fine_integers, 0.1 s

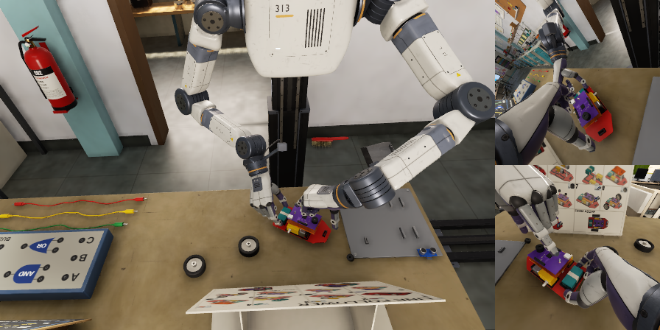R 380 -59 25, 16 51 -84, 96 -27 2, 34, tips 20 14 124, 17 82 125, 6 44 73, -10 40 65, -22 40 58. L 434 28 87, 1 -8 -100, 61 79 -6, 71, tips 15 12 123, 16 -105 124, 6 -43 75, -10 -40 66, -22 -39 59. Base. Camera 932 -108 771, -72 -5 -70, -1 100 -7
38049,-5949,2460,-21749,-16669,-6531,3379,1981,1429,12382,1656,8248,12511,608,4367,7324,-963,4001,6515,-2164,3972,5846,43387,2847,8718,10010,29322,-1175,7078,1540,1213,12300,1560,-10454,12415,599,-4275,7540,-982,-4013,6583,-2151,-3950,5915,0,0,0

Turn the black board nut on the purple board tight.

37848,-6065,1474,-21846,-16655,-6290,3168,1510,1537,12395,1536,7898,12504,611,4369,7247,-964,4004,6530,-2148,3972,5850,43696,3033,8763,8532,29612,-1171,4951,1492,-463,12419,1505,-9205,12530,607,-4320,7434,-986,-4005,6582,-2133,-3952,5921,-1,12,-2
